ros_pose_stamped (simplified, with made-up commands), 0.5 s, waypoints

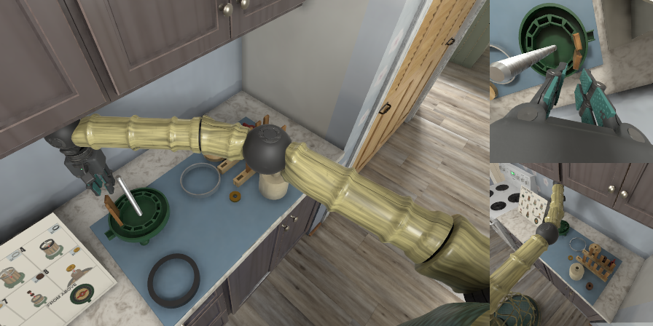R 969 123 224, 0 -1 -100, 61 80 -1, 26. Base. Camera 336 187 923, 42 -46 -78, -74 -68 0
pose: {position: {x: 0.9695, y: 0.1226, z: 0.2239}, orientation: {x: 0.320, y: 0.948, z: -0.007, w: 0.000}}
gripper: {position: 0.0260}
base: {forward: 0.0000, left: 0.0000, turn_left: 0.000}

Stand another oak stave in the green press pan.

pose: {position: {x: 0.9588, y: 0.0177, z: 0.2231}, orientation: {x: 0.435, y: 0.900, z: -0.008, w: 0.003}}
base: {forward: 0.0002, left: 0.0000, turn_left: 0.000}
